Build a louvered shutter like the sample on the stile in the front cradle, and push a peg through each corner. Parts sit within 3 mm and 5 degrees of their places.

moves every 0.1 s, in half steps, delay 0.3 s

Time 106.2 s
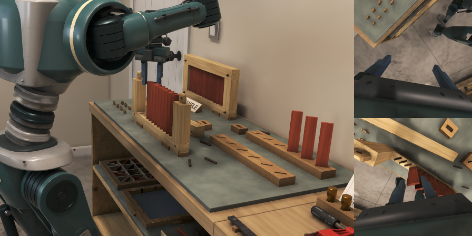C515 R479577625500600500594500467042e516511561 L396557663500600500456500410110e324520648

R513448494
R542450478
R573466458
R592478448
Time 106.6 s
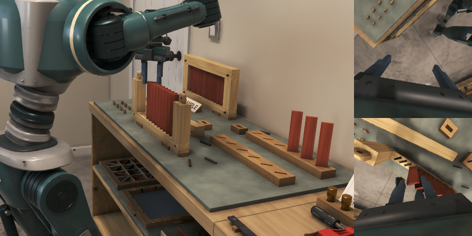C515 R479573625500600500594500467042e517508560 L396557663500600500456500410110e324520648

R596488447500502500503
R594496449
R594500447
R597502445e524504429
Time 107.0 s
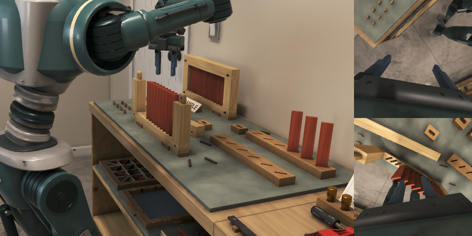C515 R496566616500600501594500466042e526507544 L396556662500600500455500410110e324520648

R596502447
R596502449
R596504447
R596506447500500500503
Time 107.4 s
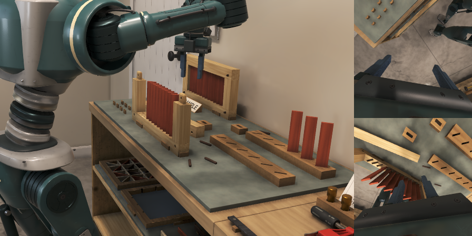C515 R517566605500600501594500466045e532508529 L396557662500600500455500410110e324520648

R594506447
R596504447
R598504451
R598506451e501504478
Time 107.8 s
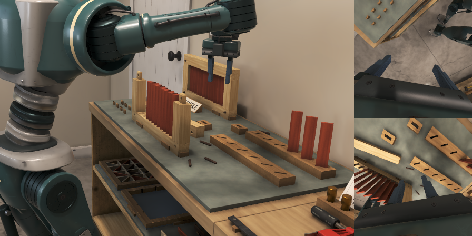C515 R539566593500600501594501466048e534512516 L396556663500600500456500410110e324520648

R598508449
R596508449
R594514449
R594518451
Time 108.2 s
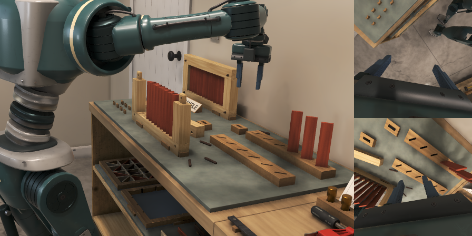C515 R561568582500600501594501466048e535514510 L396556663500600500456500410110e324520648

R591524454
R567528467
R541532480
R519520491
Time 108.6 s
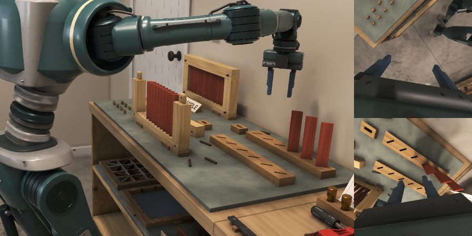C515 R582571571499600501594501466048e535517512 L396556662500600500455500410110e324520648

R504506499
R500500500
hold
hold
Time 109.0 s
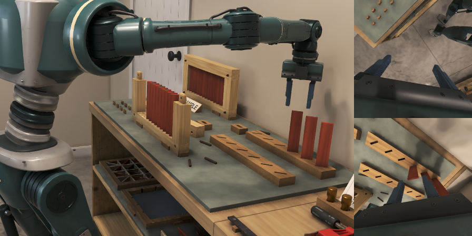C515 R590576567500600501594501466048e536520514 L396556663500600500456500410110e324520648

hold
hold
R500512502
R500526502498500500494
R500530502
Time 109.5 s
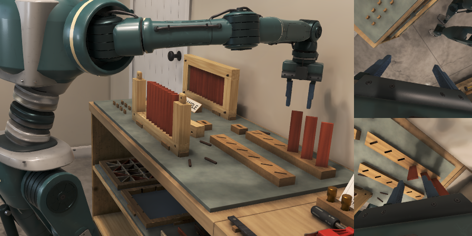C515 R590576567500600501594500466048e536520514 L396556663500600500456500410110e324520648

R500524500
R500514500
hold
hold
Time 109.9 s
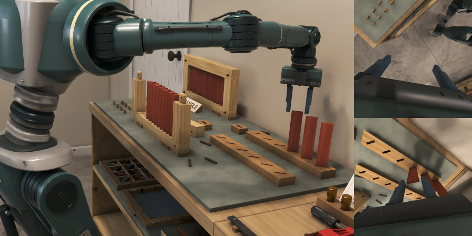C515 R590582567500600500594500466042e536522515 L396557663500600500455500410110e324520648

R500500500500500500460
R500500500500500500460
R500500500500500500461
hold
hold
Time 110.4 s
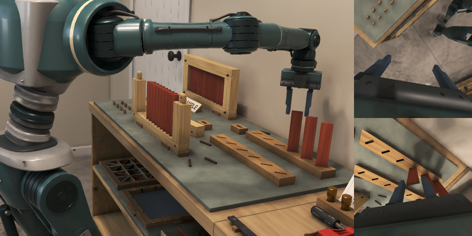C515 R590582567500600500594500466035e536522515 L396556663500600500455500410110e324520648

hold
R500474500
R500448502
R491430505
R478428511
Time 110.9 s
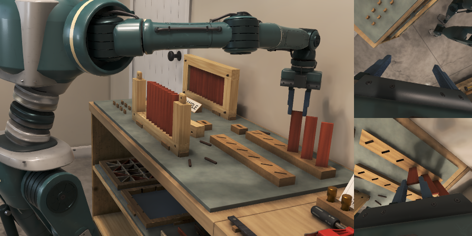C515 R590582567500600500594500466031e536521515 L396556663500600500456500410110e324520648

R454442528e495466489
R429462547
R416478555
R413486556
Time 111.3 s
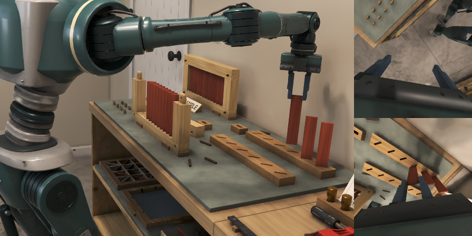C515 R587567569501600500594499466031e535515513 L396556663500600500456500410110e324520648

R411490558
R415494559
R417496561
R418498563e493484535
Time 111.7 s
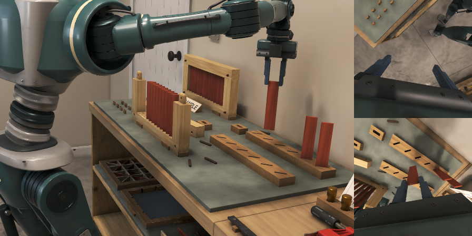C515 R568562581501600500594499466031e535512514 L396557662500600500455500410110e324520648

R418500567502500500500
R422500568
R422502568
R422500568
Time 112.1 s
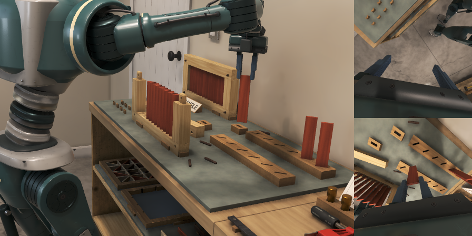C515 R549561594501600500594499466031e533509522 L396557662500600500455500410110e324520648

R418500565
R415502561
R412502552
R406502547
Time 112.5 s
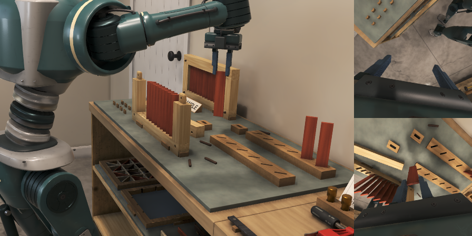C515 R531562609501600500594500466031e530508536 L396556663500600500456500410110e324520648

R405504541e473490551
R404504537e469488550
R404506535
R401508532
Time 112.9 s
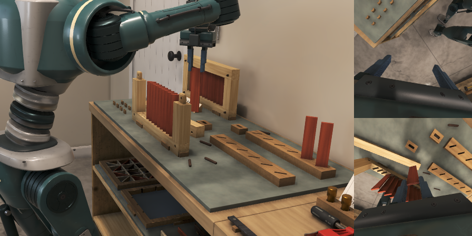C515 R511562620500600500594500466031e524506548 L396556663500600500455500410110e324520648

R403514529
R408522523
R433530517
R460532511
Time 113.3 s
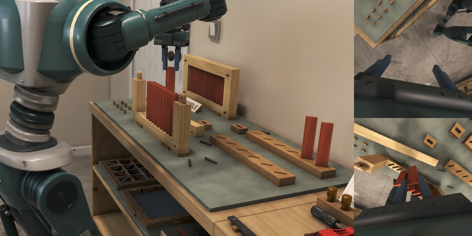C515 R489564628500600500594500466031e516506559 L396556663500600500455500410110e324520648

R483520504
hold
hold
hold
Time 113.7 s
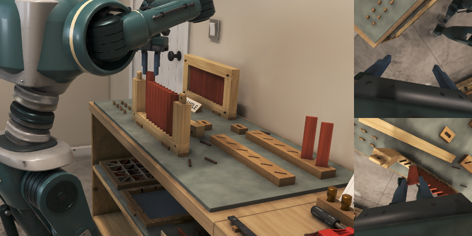C515 R476570631500600500594500466031e512508565 L396557663500600500455500410110e324520648

hold
hold
R500500500
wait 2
R500508500
R500516502500498502500
R502518502
R502518500
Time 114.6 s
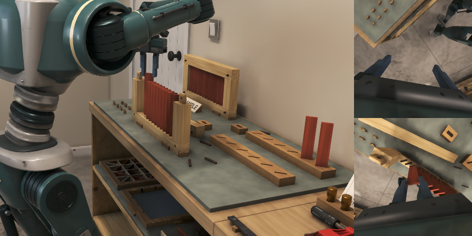C515 R476570631500600500594500466031e512508565 L396556663500600500456500410110e324520648

R500520500
R498520500
R500512500
R500504500500500500500
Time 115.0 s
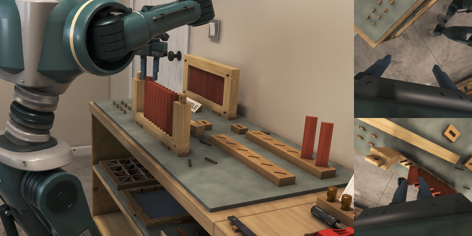C515 R476574631499600500594501466031e512511565 L396556663500600500456500410110e324520648

hold
hold
R500502500500500500511
hold
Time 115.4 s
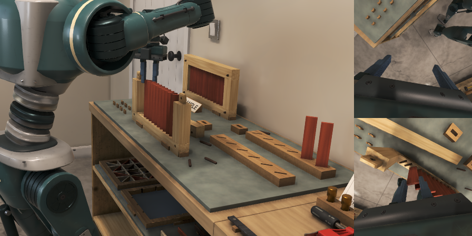C515 R476576631500600500594500466031e512511566 L396556662500600500456500410110e324520648

hold
hold
hold
hold
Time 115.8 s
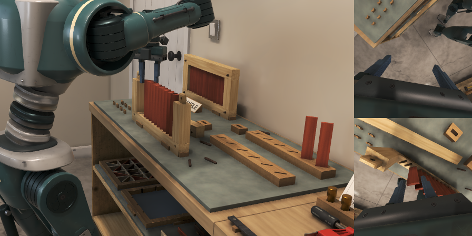C515 R476577631500600500594500466042e512511566 L396557663500600500456500410110e324520648

R502474498
R511452493
R538450475
R567464455
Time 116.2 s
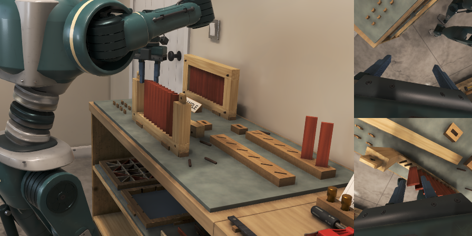C515 R476575631500600500594500466042e512510565 L396557663500600500456500410110e324520648

R584478445
R585488443e544492429
R587494442e541494425
R587498442498500500503
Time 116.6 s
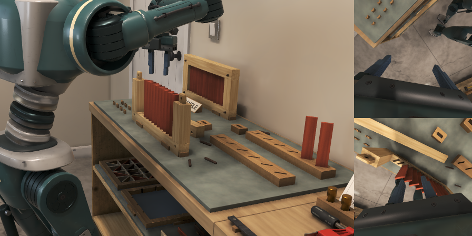C515 R489566623500600501594500466042e520507554 L396556662500600500455500410110e324520648

R587500442
R587500442
R587502442
R587502442
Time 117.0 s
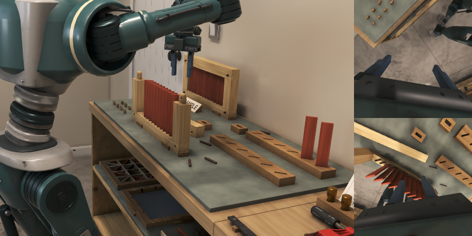C515 R509565610500600500594500466045e529507537 L396556663500600500456500410110e324520648

R589504442
R587504442
R587506440500502500503e506508440
R587504442e504506446
